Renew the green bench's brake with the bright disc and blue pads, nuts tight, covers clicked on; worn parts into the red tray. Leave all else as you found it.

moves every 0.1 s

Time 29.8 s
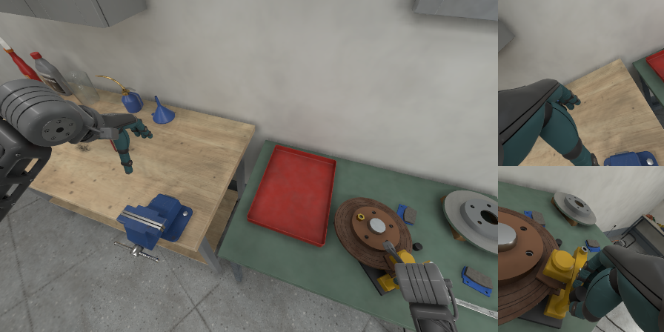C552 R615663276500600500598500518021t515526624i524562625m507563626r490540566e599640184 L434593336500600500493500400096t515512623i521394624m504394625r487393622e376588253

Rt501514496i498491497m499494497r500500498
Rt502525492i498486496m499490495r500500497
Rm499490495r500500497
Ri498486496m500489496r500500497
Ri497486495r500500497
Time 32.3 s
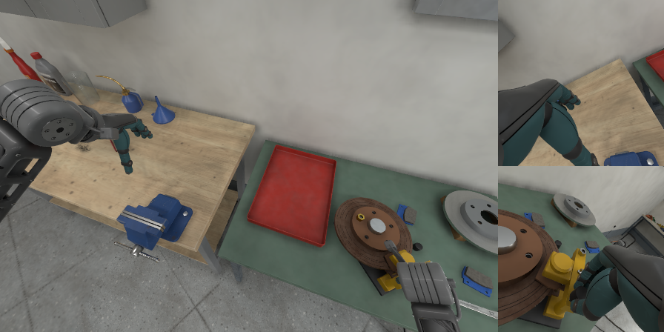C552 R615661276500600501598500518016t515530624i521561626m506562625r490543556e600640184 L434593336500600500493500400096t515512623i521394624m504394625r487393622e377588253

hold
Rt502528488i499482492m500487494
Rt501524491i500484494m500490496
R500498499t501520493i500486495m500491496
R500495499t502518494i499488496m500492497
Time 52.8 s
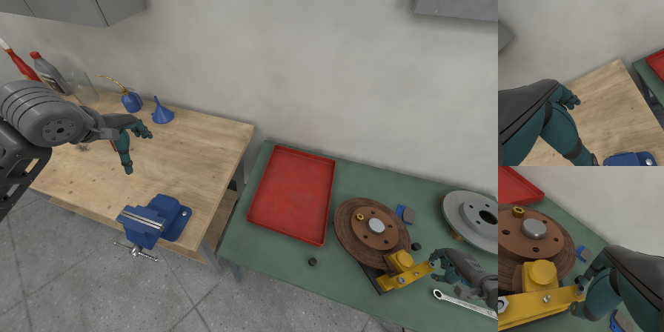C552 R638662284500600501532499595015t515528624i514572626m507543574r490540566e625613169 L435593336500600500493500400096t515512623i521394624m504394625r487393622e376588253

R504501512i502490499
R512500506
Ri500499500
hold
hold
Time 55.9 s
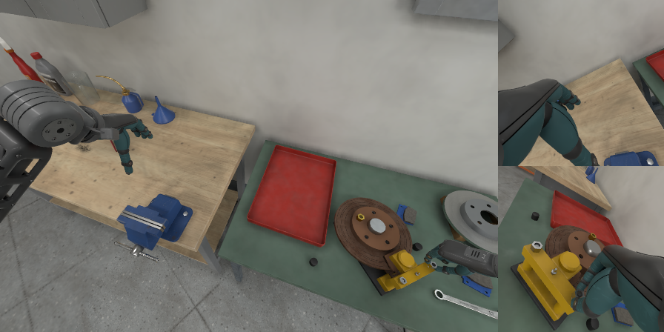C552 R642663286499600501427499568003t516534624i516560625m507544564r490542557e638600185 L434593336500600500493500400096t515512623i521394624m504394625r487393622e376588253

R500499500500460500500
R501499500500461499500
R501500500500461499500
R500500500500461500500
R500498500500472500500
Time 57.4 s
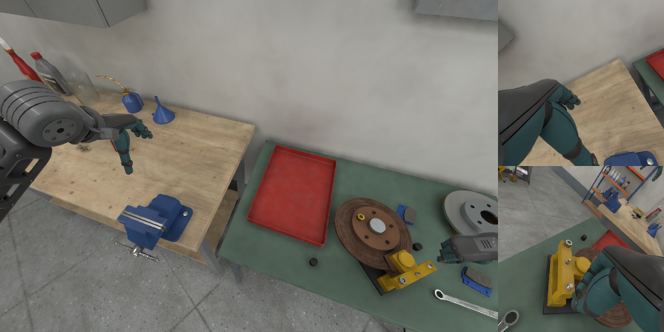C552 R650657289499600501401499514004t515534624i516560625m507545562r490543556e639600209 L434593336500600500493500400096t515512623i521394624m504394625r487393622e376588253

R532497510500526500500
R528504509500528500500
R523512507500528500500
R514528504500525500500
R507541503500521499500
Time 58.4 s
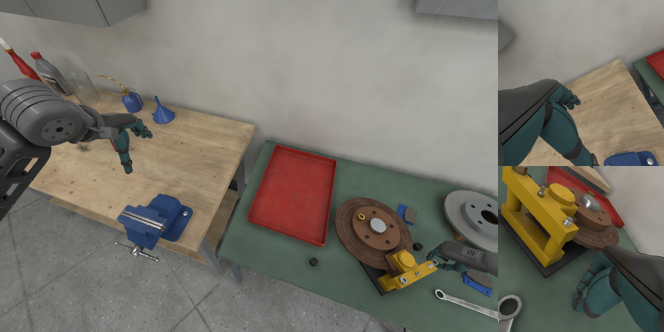C552 R662686293499600500434499575004t515534624i516560625m507545562r490543556e634610207 L434593336500600500493500400096t515512623i521394624m504394625r487393622e377588254

hold
R501500500501500500500
hold
hold
hold
R500502501
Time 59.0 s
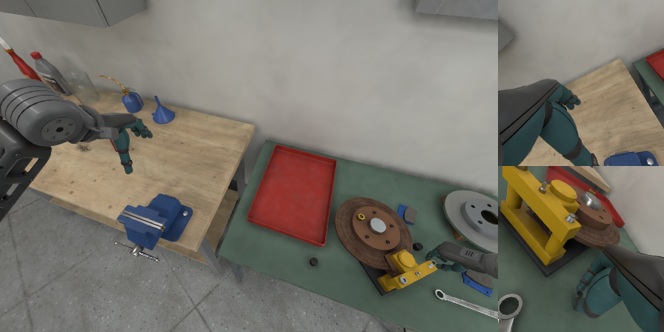C552 R662686293500600501434499575004t515534624i516560625m507545562r490543556e633611207 L434593336500600500493500400096t515512623i521394624m504394625r487393622e377588254

R500504500
R500505500
R500506500
R500506500
R500506500
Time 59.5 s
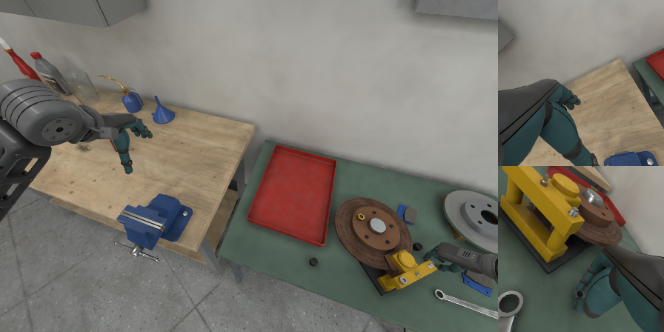C552 R662689293499600501434499575004t515534624i516560625m507545562r490543556e632612208 L434593336500600500493500400096t515512623i521394624m504394625r487393622e377588254

R500500500
R499500499
hold
hold
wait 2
Rt502513497i502487496
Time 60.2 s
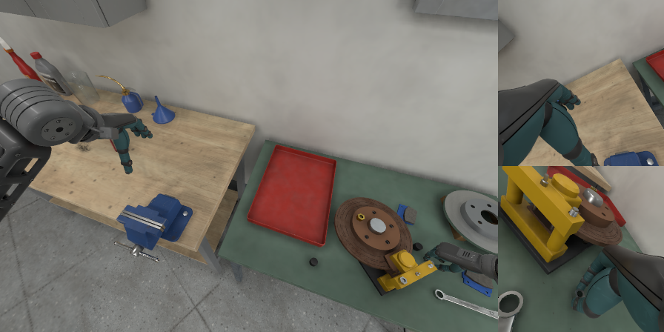C552 R662689293500600501434499575003t515534624i516560625m507545562r490543556e632612208 L434593336500600500493500400096t515512623i521394624m504394625r487393622e377588254

Rt501504499i501496499
Rt500499500i500501500
Rt500497500i500503500
Rt500495500i500505500
Rt500490500i499509500m500499505r500499504
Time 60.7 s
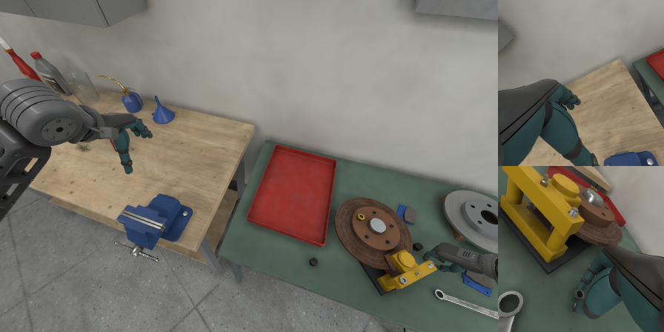C552 R662689293500600501434499575008t515531624i516564625m507545562r490543556e632612208 L434593336500600500493500400096t515512623i521394624m504394625r487393622e377588254

Rt500490500i499508500m500499506r500499505
Rt500491500i499507500m500500506r500499505
Rt500494500i500502500m499500506r500499506
Rm499500506r500499505
Rt500499500r500499504
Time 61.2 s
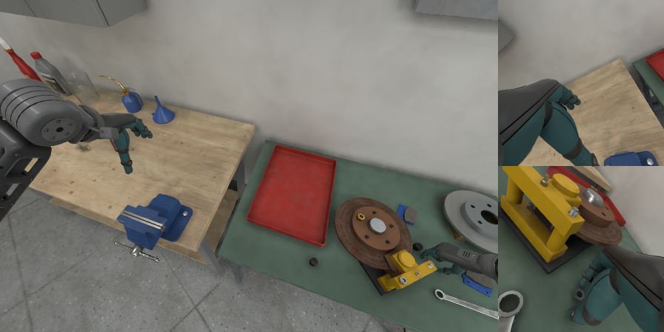C552 R662689293500600501434499575023t515519624i515572625m506544572r490540564e632612208 L434593336500600500493500400096t515512623i521394624m504394625r487393622e377588254

Rt501509499i501493499m500500501r500500501
Rt501516497i502487497m500500497r500500497
Rt501519496i502484496
Rt499496501i499505501m500500502r500500501
Rt499490503m500500502
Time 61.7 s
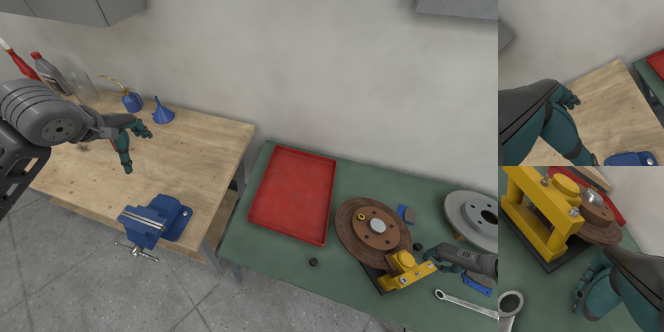C552 R662689293500600501434499575006t516532622i516562624m506543571r490540563e632612208 L434593336500600500493500400096t515512623i521394624m504394625r487393622e377588254

Rt499489502i498510502m500500502
Rt500495501i499503501m500500501
R500492500
R500479500i500499500m500500501
R501464500500502500500t500501500
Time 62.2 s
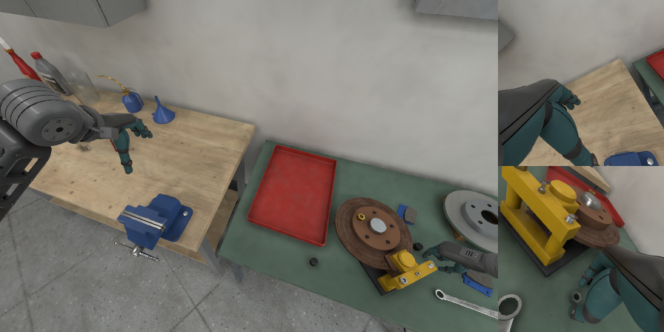C552 R662685293500600501434499575020t515522625i515571626m506543574r490540566e634610206 L434593336500600500493500400096t515512623i521394624m504394625r487393622e377588254

R501453500500505500500
R498449498500506500500
R493449497500508501500t500502500i500498500
R482459495499509501500t500504499i500496499e506480471
R470473490499511501500t501510498i501490498m500500498r500500499e497498466
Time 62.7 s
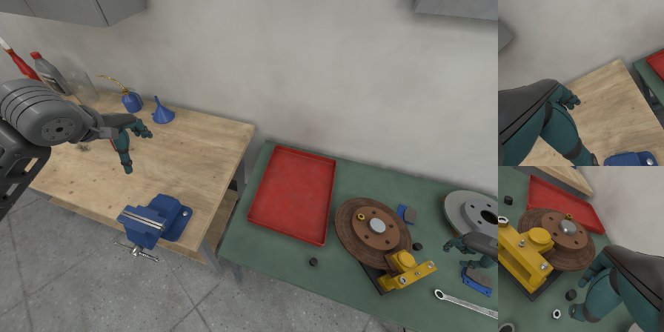C552 R659659292500600501444499583017t515524624i515569625m506543574r490540566e640597192 L434593336500600500493500400096t515512623i521394624m504394625r487393622e376588253

R463484485500512501500t500504499i500496499m500501500r499500500e491509462
R457491482500513500500t500498501i500501501m500500501r500500501e487512461
R454495481500513500500t500500501i500500501m500500501r500500501
R451497481500513500500t500498501i500501501m500500501
R450498481500512501500
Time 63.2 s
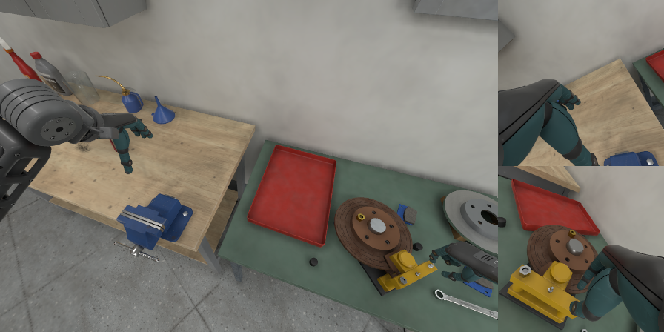C552 R635654282500600500466500594011t515528624i516565626m506543574r490540566e633603172 L434593336500600500493500400096t515512623i521394624m504394625r487393622e377588254

R450497481500511501500t500499500
R454499482499509501500
R466505487499507501500
R479509492500504500500
R491506497
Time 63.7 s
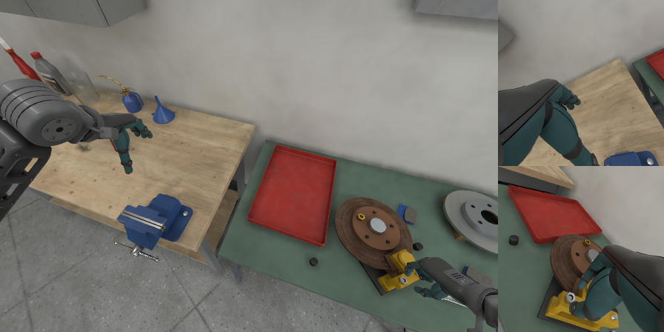C552 R615655274500600500480500598013t515527624i516566626m506544574r490540566e625607161 L434593336500600500493500400096t515512623i521394624m504394625r487393622e377588254

R497502499
R500500500500500501500e502497500
hold
hold
R502507504
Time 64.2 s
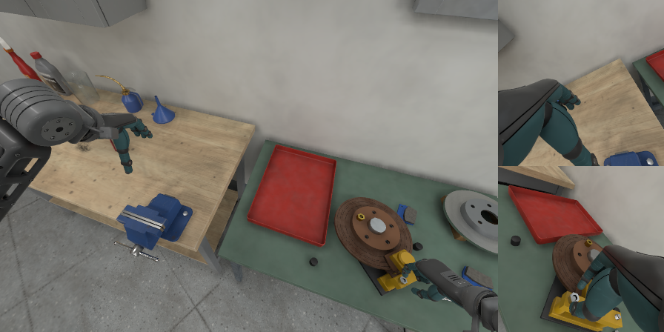C552 R614655273499600500481500598013t515527624i516566626m506544574r490540566e625606160 L434593336500600500493500400096t515512623i521394624m504394625r487393622e377588254

R504514508
R503517506
R502516503
R508510502
R515503502
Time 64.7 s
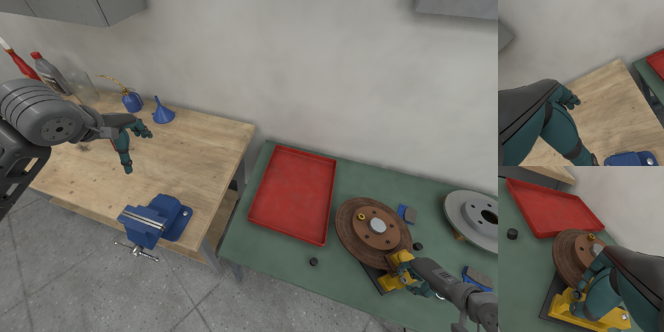C552 R617663276499600500481500598013t515527624i516566626m506544574r490540566e626607163 L434593336500600500493500400096t515512623i521394624m504394625r487393622e377588254

R513500494
R504500485
R485501485
R472500493
R472500511i501495499
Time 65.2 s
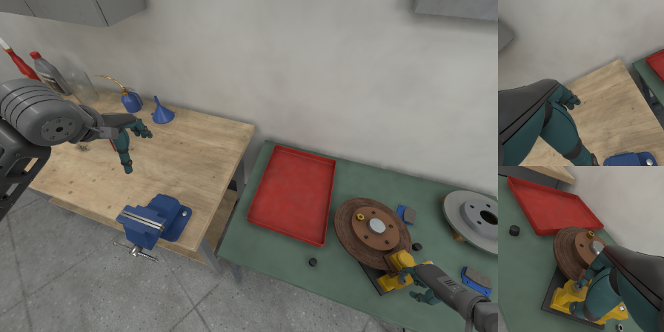C552 R615662272500600501481499598017t515527624i514574627m506544574r490540566e623608159 L435593336500600500493500400096t515512623i521394624m504394625r487393622e376588253

R484501524i502490498
R511499525i500497499
R529499512
R526500489t495503499
R516499475t493506499i500501500
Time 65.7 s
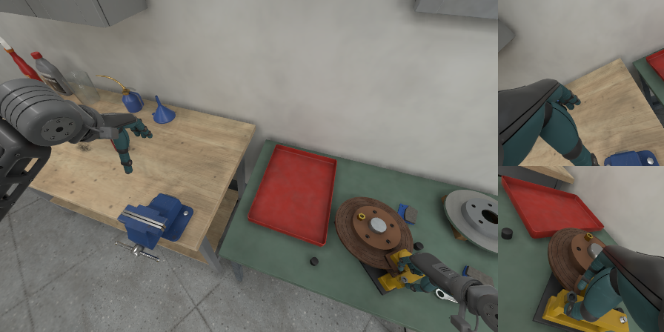C552 R619663278499600500481500598015t518524625i515566625m506544574r490540566e627608165 L434593336500600500493500400096t515512623i521394624m504394625r487393622e377588254

R491500477t496504499
R471501488t499501500
R471500510e504503510
R484501525i502490499e515502526
R512499525i500497500e515499524
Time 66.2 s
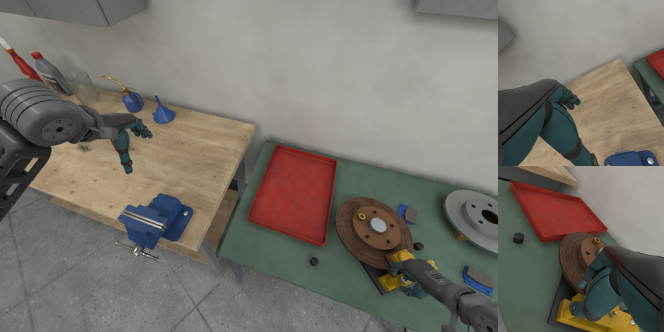C552 R611663277499600500481500598013t515527624i515567625m506544574r490540566e626609165 L434593336500600500493500400096t515512623i521394624m504394625r487393622e377588254

R529499512e509495510
R527500489t494503499e497495488
R516499475501500499500t490507499e487497473
R491500476t496504499
R471501488t499501500
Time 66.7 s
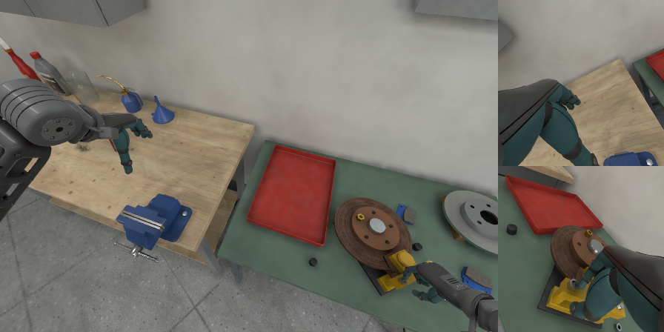C552 R618662272500600501481499598014t515528624i514570626m506544574r490540566e624607159 L434593336500600500493500400096t515512623i521394624m504394625r487393622e376588254

R472500511
R484501525t501499500i502490498
R511499524i501497499
R529499511i500499500
R527500489t494503500i499501501
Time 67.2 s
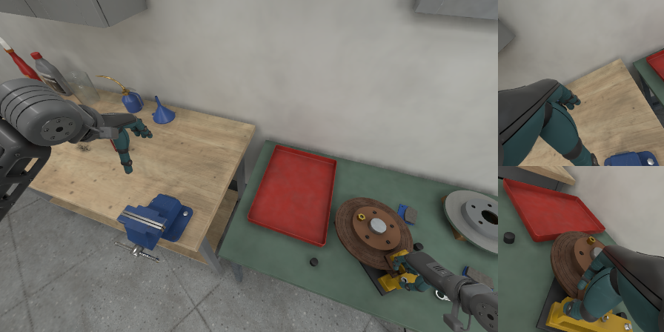C552 R615663279499600500481500598018t524521625i516566625m506544574r490540566e628608167 L434593336500600500493500400096t515512623i521394624m504394625r487393622e377588254

R516499475t493507499
R490500476t497504500
R472501488t499501500
R472501511
R485501525i502490498
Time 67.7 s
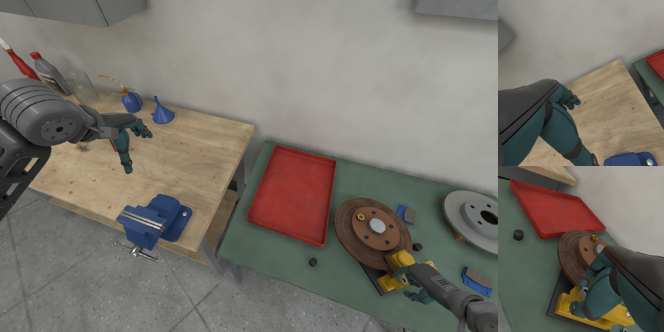C552 R612663274499600501481499598013t515528625i514569626m506544574r490540566e623609161 L434593336500600500493500400096t515512623i521394624m504394625r487393622e377588254

R511499524
R529499511i500499500
R527500489
R516499476t493506499
R490500476t497503499
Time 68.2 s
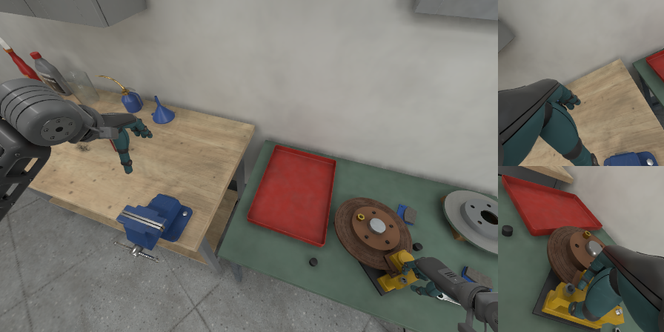C552 R620662275499600501481499598013t516527625i515566626m506544574r490540566e624609161 L435593336500600500493500400096t515512623i521394624m504394625r487393622e376588253

R472501488e492500488
R472501510t499500500i501496499
R485501525i502490498
R511499525i500497499
R529499512
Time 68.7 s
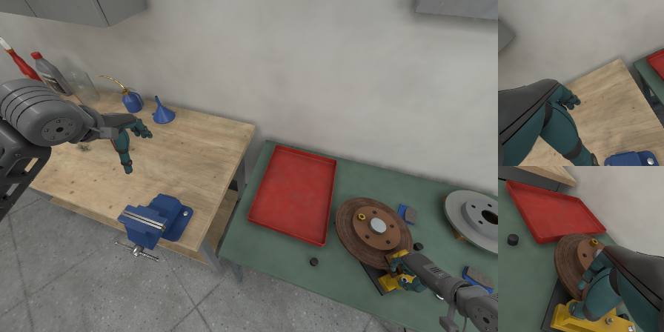C552 R613662279499600500481500598016t520524625i515566625m506544574r490540566e627609166 L434593336500600500493500400096t515512623i521394624m504394625r487393622e377588253

R527500489i500501500
R516499475t493507499
R490500476t497504499
R471501488t499501500
R472500510i501496500
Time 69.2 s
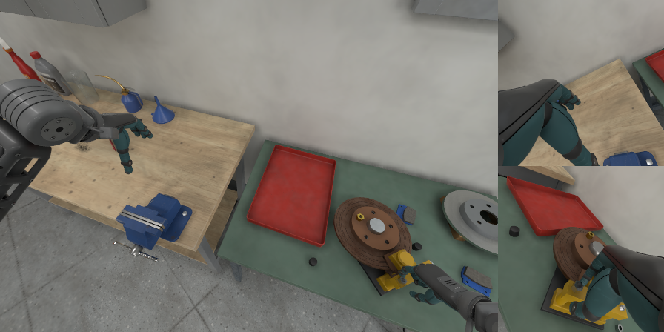C552 R615662272500600501481499598016t515528624i514574626m506544574r490540566e622609159 L435593336500600500493500400096t515512623i521394624m504394625r487393622e376588253

R486501525i501490499
R512499525i500497500
R529499512
R527500489
R516499475t493507499
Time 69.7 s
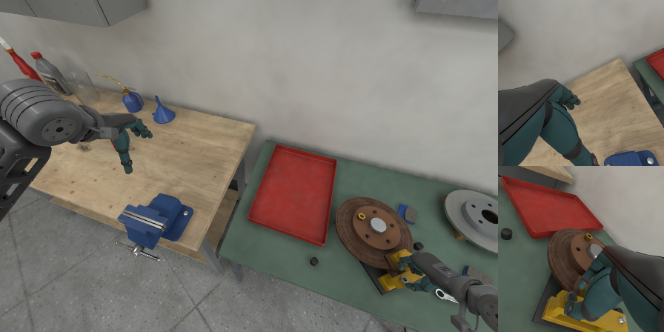C552 R619662278499600500481499598015t517524625i515566626m506544574r490540566e626609165 L434593336500600500493500400096t515512623i521394624m504394625r487393622e377588254

R490500476t497504499
R471501488t499501500
R472500510t499500500
R485501524i502490499e515502526
R511499525i500497500e517497525
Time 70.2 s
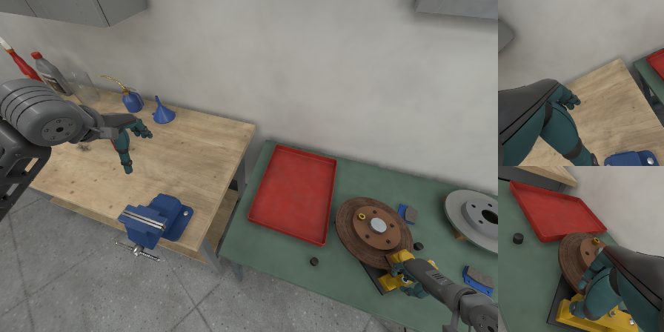C552 R611662277499600500481499598012t515528625i515566626m506544574r490540566e625610164 L434593336500600500493500400096t515512623i521394624m504394625r487393622e377588254

R529499512i500500499
R527500489i500501500
R516499475t491507499
R490500476t497504499
R471501488t499501500
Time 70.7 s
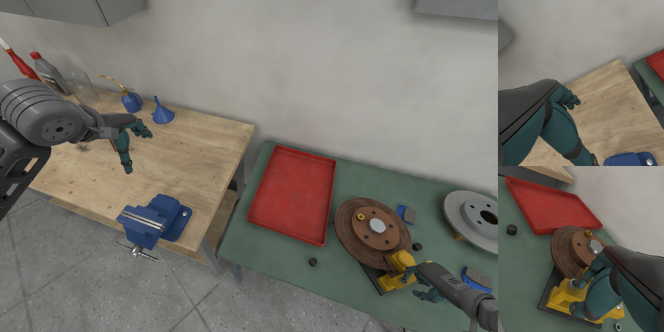C552 R618662272500600501481499598014t515527625i514570626m506544574r490540566e623609159 L435593336500600500493500400096t515512623i521394624m504394625r487393622e376588254

R472501511i501496499
R485501525i501490498
R511499524i500497499
R529499511
R527500489t495503499
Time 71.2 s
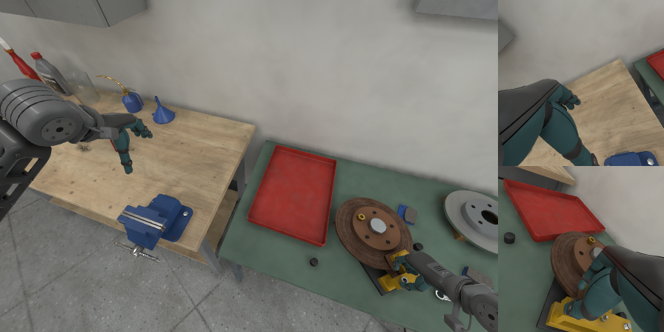C552 R616662279499600500481500598018t523521626i515566625m506544574r490540566e627610167 L434593336500600500493500400096t515512623i521394624m504394625r487393622e377588254

R516498476t493507498i500501500
R490500476t498503499
R471501488
R472501511i501496500
R485502525i502490499
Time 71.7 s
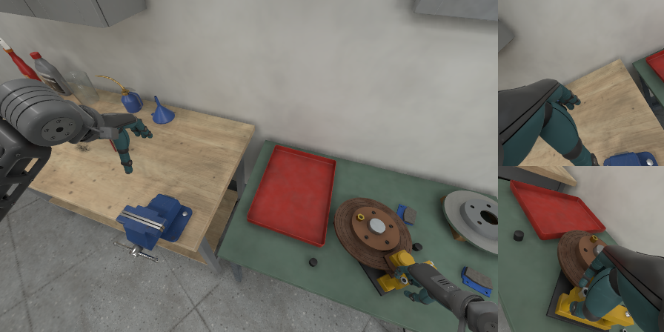C552 R612662274499600500481499598013t515528624i515569625m506544574r490540566e622611161 L434593336500600500493500400096t515512623i521394624m504394625r487393622e377588254

R512499525i500496500
R528498513i500499500
R517499495
R502498487t490507499e494497485
R494499489t495506499
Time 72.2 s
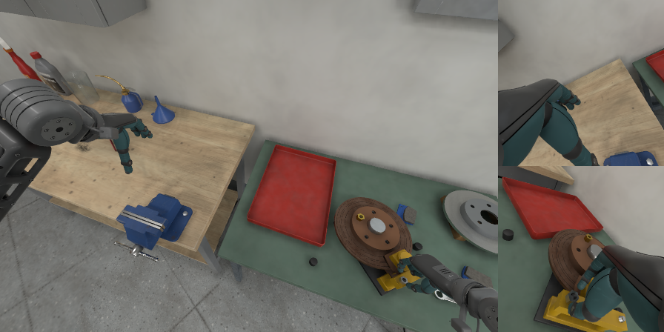C552 R616661277499600500481499598013t515526625i515566625m506544574r490540566e625610164 L435593336500600500493500400096t515512623i521394624m504394625r487393622e376588253

R496501495t499502500
Rt501500500
Rt501499500
R501500500
R508500501
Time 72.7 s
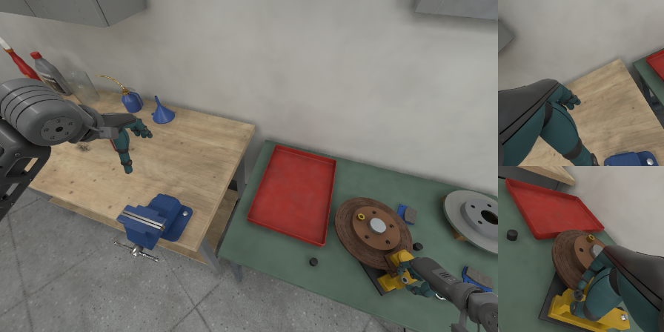C552 R615662276499600500481499598012t515528624i515566625m506544574r490540566e625610163 L434593336500600500493500400096t515512623i521394624m504394625r487393622e377588254

R515500501
R513500494
R504500486
R485501485
R472501493
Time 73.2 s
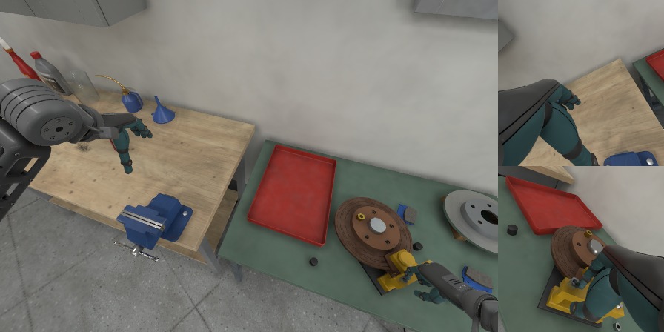C552 R618661272500600501481499598014t515527624i514570626m506544574r490540566e622609159 L434593336500600500493500400096t515512623i521394624m504394625r487393622e376588254

R471501511
R483501524i501490498
R511498524i500497499
R530499512
R527500489i500501501
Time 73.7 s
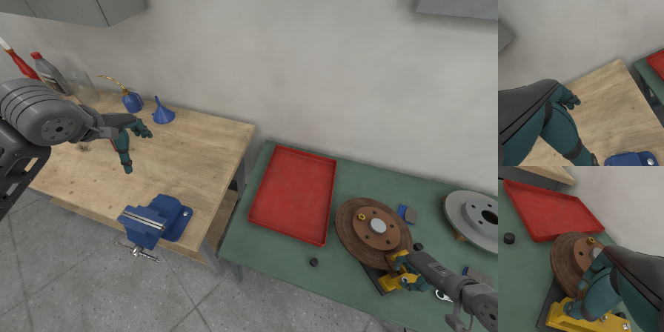C552 R616662279499600500481500598018t524521625i515566625m506544574r490540566e626610167 L434593336500600500493500400096t515512623i521394624m504394625r487393622e377588254

R515499475t493507499
R489500476t497503499
R472501489t499501500
R472500511i501495499
R485501525i502490498
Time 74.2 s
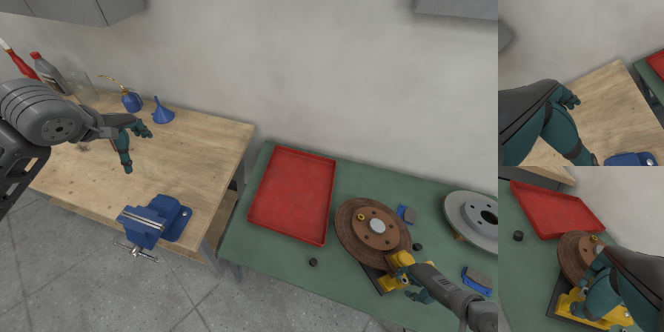C552 R612662274499600501481499598013t515527624i515569626m506544574r490540566e622611161 L434593336500600500493500400096t515512623i521394624m504394625r487393622e377588254

R512499524i500497499
R529499511
R527500489i500501500e498493489
R516499475t493506499e488494474
R490500476t497503499e486498475
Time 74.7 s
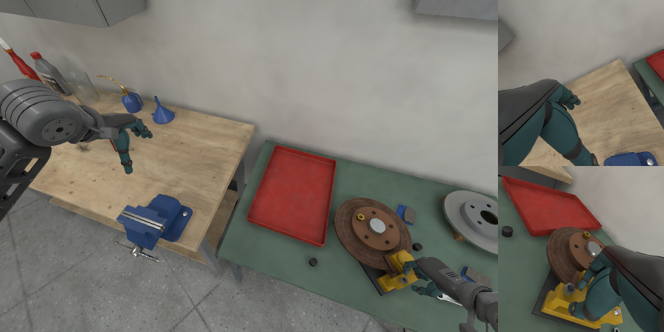C552 R620662274499600501481499598013t516527625i515566625m506544574r490540566e623610161 L435593336500600500493500400096t515512623i521394624m504394625r487393622e376588253

R473501487
R481500504t499500500
R498501513i502489499
R508500512i500493499
Ri500498500
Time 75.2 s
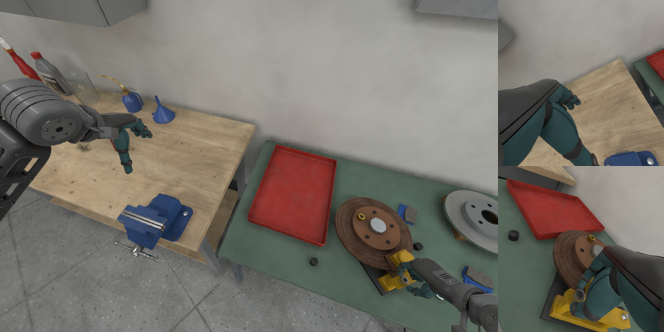C552 R615661276499600500481499598012t515527624i515565625m506544574r490540566e624610162 L434593336500600500493500400096t515512623i521394624m504394625r487393622e376588253

Ri499501500
hold
R500500501500499500500i500501500
R500500501501494500500
R500501500501488500500
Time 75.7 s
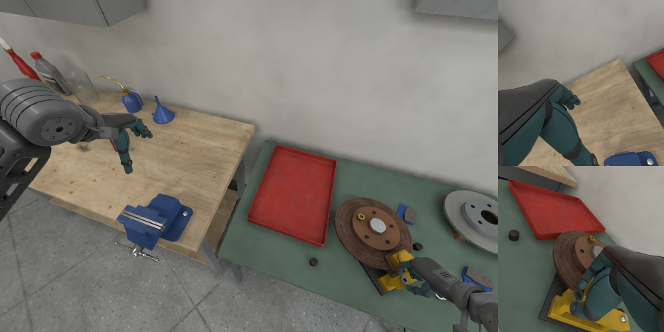C552 R615661276499600501477499597012t515527624i515566625m506544574r490540566e625610163 L434593336500600500493500400096t515512623i521394624m504394625r487393622e377588254

R500501499500482500500
R500500500500478500500
R500500500500480500500
R500501500500485500500t500505500i500496500
R499501500500492500500
